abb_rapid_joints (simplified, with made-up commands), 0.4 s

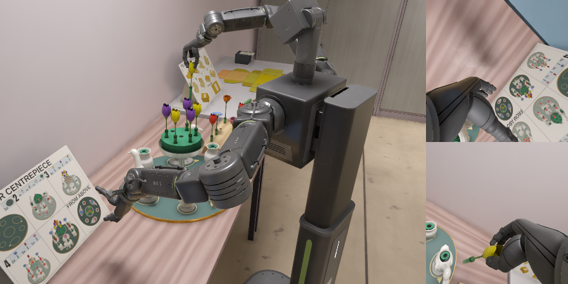R joints 132 24 -118 89 98 -60 56, 581 -60 408, 0 0 -100, 99 13 0, 20, tips 12 20 105, 20 51 106, 5 53 105, -8 35 49, -18 34 45. L joints 83 119 -109 121 60 -29 -152, 359 543 165, 96 17 -22, 21 3 98, 81, tips 13 12 103, 17 -91 104, 4 -92 105, -11 -92 102, -23 -90 84. Torso joints 755. Base. Camera -456 1015 864, 57 -67 -48, -75 -66 3
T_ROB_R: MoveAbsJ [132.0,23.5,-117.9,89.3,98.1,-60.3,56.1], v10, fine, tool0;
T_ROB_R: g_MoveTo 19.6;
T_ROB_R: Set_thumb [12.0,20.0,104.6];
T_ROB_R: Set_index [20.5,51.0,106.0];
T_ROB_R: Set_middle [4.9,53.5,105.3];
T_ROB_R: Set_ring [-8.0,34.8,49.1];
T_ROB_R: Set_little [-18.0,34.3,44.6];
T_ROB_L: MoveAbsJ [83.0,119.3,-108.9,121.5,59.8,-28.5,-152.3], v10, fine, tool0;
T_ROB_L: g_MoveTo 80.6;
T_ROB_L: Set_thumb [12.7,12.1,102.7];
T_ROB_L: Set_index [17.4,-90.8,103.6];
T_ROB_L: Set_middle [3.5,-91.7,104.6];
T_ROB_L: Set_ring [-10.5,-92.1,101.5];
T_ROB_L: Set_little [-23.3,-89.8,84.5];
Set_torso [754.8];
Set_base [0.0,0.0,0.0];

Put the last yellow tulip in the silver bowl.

T_ROB_R: MoveAbsJ [131.6,8.9,-116.2,89.0,97.0,-60.1,71.1], v300, fine, tool0;
T_ROB_R: g_MoveTo 4.6;
T_ROB_R: Set_thumb [12.6,26.8,103.5];
T_ROB_R: Set_index [19.5,47.0,104.0];
T_ROB_R: Set_middle [4.9,49.5,103.3];
T_ROB_R: Set_ring [-8.1,34.9,48.9];
T_ROB_R: Set_little [-17.8,34.2,44.6];
T_ROB_L: MoveAbsJ [82.9,119.3,-108.8,121.6,60.0,-28.6,-152.4], v10, fine, tool0;
T_ROB_L: Set_thumb [12.8,12.2,102.8];
T_ROB_L: Set_index [17.4,-90.8,103.7];
T_ROB_L: Set_middle [3.6,-91.0,104.5];
T_ROB_L: Set_ring [-10.5,-92.2,101.5];
T_ROB_L: Set_little [-23.4,-89.7,84.6];
Set_base [0.1,0.0,0.0];
